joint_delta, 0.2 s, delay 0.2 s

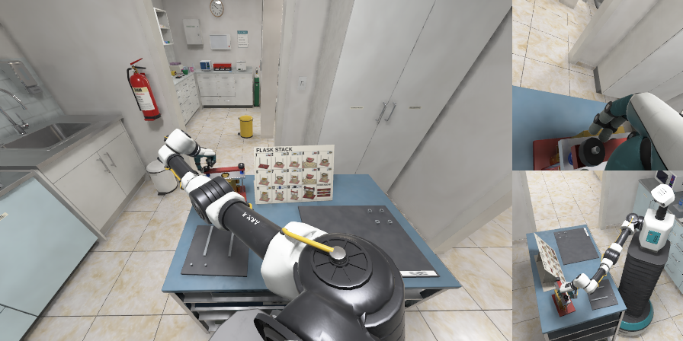R joints 66 9 29 -32 -83 73, 649 -424 1061, 0 0 -100, 18 -98 0, 40, tips 15 19 124, 24 74 125, 6 74 125, -10 41 63, -22 40 57. Torso joints 442. Base. Head -51 38. Camera 49 -71 1558, 50 -61 -62, -77 -63 0

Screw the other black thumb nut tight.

R387536736637532198499t500500500i500500500m500501500r500500502l500500502 B500500500
